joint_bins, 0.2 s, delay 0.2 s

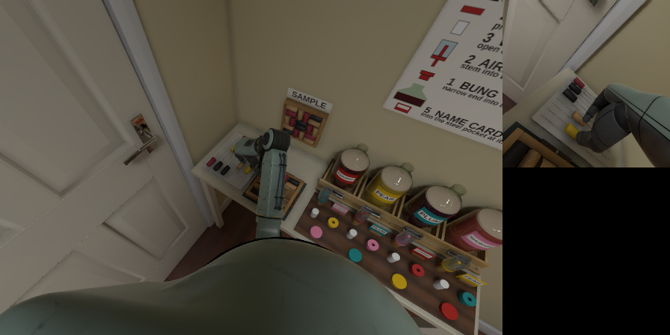R joints -14 18 100 29 -91 -59, 593 235 68, 16 -3 -99, 22 98 0, 10, tips 19 36 149, 21 78 150, 8 52 89, -13 48 79. Torso joints 552. Base. Head 21 55. Camera 97 26 802, 54 21 -82, 36 -93 0

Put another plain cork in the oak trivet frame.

123 131 121 123 131 130 22 128 128 128 128 128 128 128 128 128 128 128 128 128 128 128 128 128 128
